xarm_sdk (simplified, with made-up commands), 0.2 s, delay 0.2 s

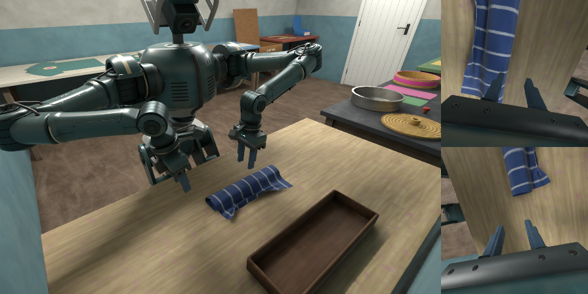R 375 -209 111, -1 23 -97, 100 -1 -1, 41. L 364 38 67, -1 -6 -100, -100 2 1, 42. Base. Camera 832 -419 525, -68 51 -52, 60 80 -1
right.set_servo_cartesian([374.9, -209.3, 110.7, -179.4, -13.2, 89.4])
right.set_gripper_position(318)
left.set_servo_cartesian([363.7, 38.0, 66.9, 179.3, -3.5, -91.0])
left.set_gripper_position(321)
base.move(0.0, 0.0, 0.0)

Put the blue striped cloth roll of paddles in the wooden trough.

right.set_servo_cartesian([343.7, -239.5, 122.1, -180.1, -10.5, 89.6])
left.set_servo_cartesian([329.2, 30.5, 66.1, 180.2, 0.0, -90.8])
